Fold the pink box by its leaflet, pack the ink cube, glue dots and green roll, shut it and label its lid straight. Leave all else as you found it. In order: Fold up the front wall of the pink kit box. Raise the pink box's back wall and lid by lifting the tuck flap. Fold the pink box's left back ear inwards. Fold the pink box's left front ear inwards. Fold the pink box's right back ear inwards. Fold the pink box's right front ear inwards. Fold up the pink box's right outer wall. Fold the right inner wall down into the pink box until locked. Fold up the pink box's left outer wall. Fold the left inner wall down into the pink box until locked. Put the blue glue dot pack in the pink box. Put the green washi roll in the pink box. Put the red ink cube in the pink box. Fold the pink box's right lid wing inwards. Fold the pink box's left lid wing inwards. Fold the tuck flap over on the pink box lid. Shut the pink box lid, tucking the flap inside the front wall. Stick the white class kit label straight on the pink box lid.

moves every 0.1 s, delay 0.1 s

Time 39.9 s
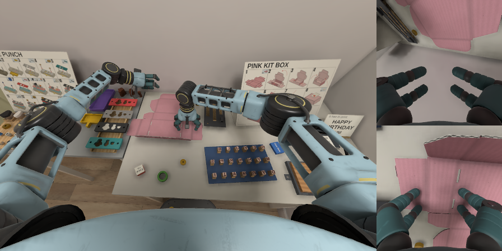C556 R501638345500600500400500499070t519457629i519543629m481544629r481457629e565567306 L461613395573556540432555548040t519528612i519472613m481472612r481528613e414570298 E500556

R498512490m500497500 L498501493500501500500e491498496 B507495503
R497512488500500500500t499500500i500504501 L498500492 B509493504
R496512487 L498500490 B510492504
R496512485m500497501 L496500488500501500500 B511492504
R496512485500500500500 L496501488 B512492504
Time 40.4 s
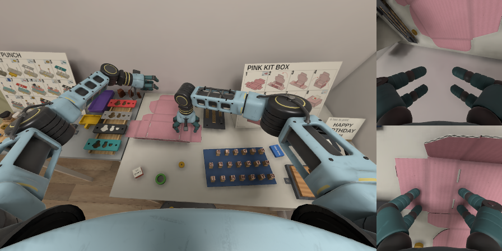C556 R500638342500600500400500500070t518457629i519543629m481543629r481457629e565567306 L460613392573556539432555549040t519528612i519472613m481472612r481528613e410570296 E500556

R496512486500500500500 L495501489 B512492504
R496512487t500500501 L497501490499501500500 B510493503
R497512490 L498500491 B508494502
R498512492500500500500 L498500494 B505496502
Ri500504501r500500501 L499500497500501500500
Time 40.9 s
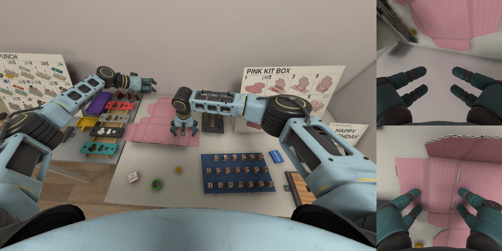C556 R497638336500600500400500501070t518457629i519543629m481543629r481457629e566568306 L458613387574556538433555549040t519528612i519472613m481472612r481528613e404570292 E500556

hold
L500500499
hold
Rm500497500
hold
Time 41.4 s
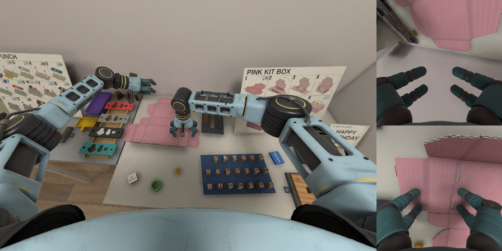C556 R497638336500600500400500501070t518456629i519542629m481542629r481456629e566568305 L458613386574556538433555550040t519528612i519472613m481472612r481528613e404571291 E500556

Ri500506500r500501500
Rt500501500r500502500
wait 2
R501501499t500502501r500502501 L501511505501495504500
R501502499 L502523509501490508500
R501504498m500498501 L503531513502487511500
R502505497i500501500 L504532513502486511500
Ri500497500 L504533513502485512500
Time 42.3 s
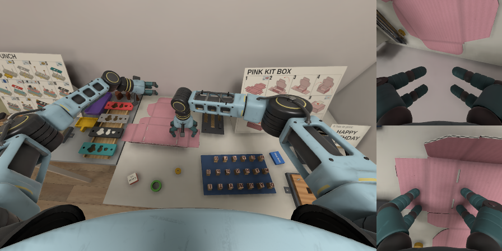C556 R497638335500600500400500501075t518457629i519547629m481542629r481457629e566568305 L458620389565561546424548543040t519528612i519472613m481472612r481528613e405571291 E500556

Ri500496500r500502500 L504533513502486512500
L503523509502490509500
hold
Rt501501500i500498500m500498500
hold
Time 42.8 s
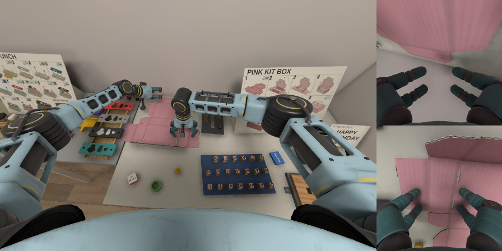C556 R497638335500600500400500501071t518457629i519544629m481543629r481457629e566568305 L459631393549567555413537532040t519528612i519472613m481472612r481528613e408572293 E500556

Ri500498500
Rm500499500
Rt500501500i500498500
hold
Ri500497500 L501499498
R501505498 L501499497
Rt500501500
hold
Rt500501500i500497500 L501499499
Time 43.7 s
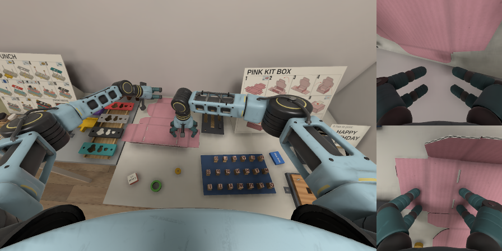C556 R497638335500600500400500501070t519457629i519544629m481542629r481457629e566568305 L459631393549567556413537532040t519528612i519472613m481472612r481528613e408571293 E500556

hold
Rr500502500
R502506498i500497500 L502503500
R502508498 L504510500
R501510498m500501500 L506515501
R501511498i500497500m500501500 L506518501e512507503
R501512498m500501500 L508515501
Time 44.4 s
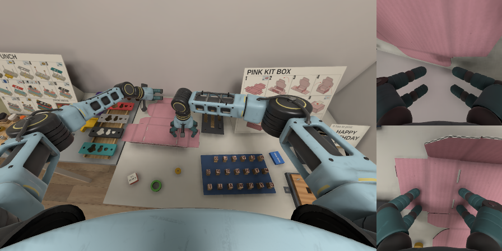C556 R497638335500600500400500501070t519457629i519543629m481542629r481457629e566568305 L460634394549567556413537532040t519528612i519472613m481472612r481528613e410573294 E500556

R502512498 L511509500
L512503500
Rm500501501 L511502499t500501501
Ri500497501 L508501500
Rt500501501 L507498500t500502501
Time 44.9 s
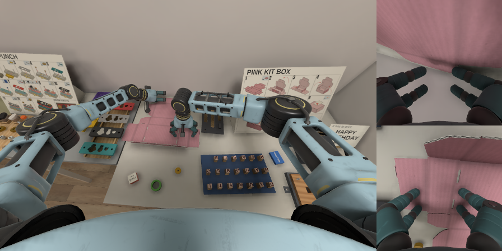C556 R497638336500600500400500501070t519457628i519543628m481542628r481457628e566568306 L463636394548567556412536532039t519527612i519472613m481472612r481528613e413574296 E500556

Rr500503501 L507495499500501498500t500501501
L507491499499502496500t500501501
Rt499502501i500498501m500502501 L505485498499505493500
L504479497499508489500
Rm500503501r500504501 L502472494498510486500t500498498
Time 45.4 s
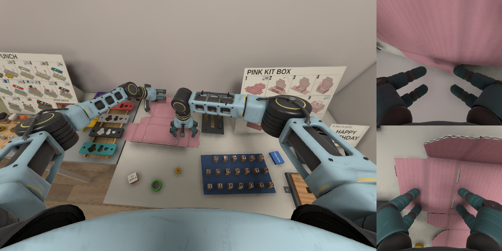C556 R497638336500600500400500502070t519456629i519542629m481542629r481456629e566568305 L464633394553566554415540534042t519531614i519472613m481472612r481528613e412574295 E500556

Rt499502501 L501466491498513483500
Ri500499501 L501460487498514482500t500497497
Rm500503501 L499457485499513483500
Rt500502501r500504501 L498456481499510487500t500499500e482493492
Ri500498501 L498456477499506492500t500501501e473487487
